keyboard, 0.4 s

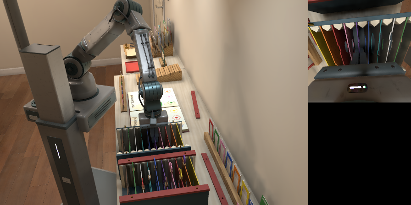R -36 730 915, 0 100 0, -99 0 -12, 2. Base. Camera 847, -3 52 85, 100 5 0

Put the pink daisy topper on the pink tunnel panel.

> r8 z12
